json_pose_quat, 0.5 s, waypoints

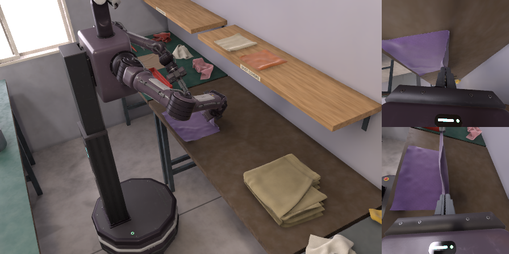R 456 -203 115, 20 69 -70, 95 2 30, 2. L 456 95 117, 19 -69 -70, 95 -4 30, 2. Base. Camera -274 -1549 1176, 33 73 -59, 89 -46 -7
{"right": {"position": [0.456, -0.203, 0.115], "rotation": [0.163, -0.602, -0.697, -0.354], "gripper": 0.002}, "left": {"position": [0.456, 0.095, 0.117], "rotation": [0.353, 0.701, 0.597, -0.165], "gripper": 0.002}, "base": [0.000, 0.000, 0.000]}

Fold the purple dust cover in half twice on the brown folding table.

{"right": {"position": [0.399, -0.202, 0.098], "rotation": [0.148, -0.593, -0.700, -0.370], "gripper": 0.000}, "left": {"position": [0.398, 0.098, 0.100], "rotation": [0.370, 0.703, 0.588, -0.150], "gripper": 0.005}}
